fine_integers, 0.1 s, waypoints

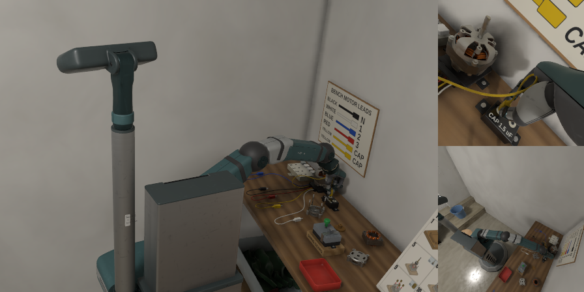R 191 -765 51, 11 0 -99, 0 -100 0, 0, tips 14 36 124, 16 57 126, 6 44 67. Base. Camera -1005 475 943, 79 -46 -40, -48 -88 7
19068,-76545,5133,-31345,-17,-1677,0,1379,3613,12396,1603,5693,12551,649,4354,6736,0,0,0

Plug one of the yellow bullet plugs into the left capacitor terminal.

18829,-76563,4411,-31143,1640,-2925,0,1869,6578,11048,2197,2741,11051,649,4354,6436,-1,0,0
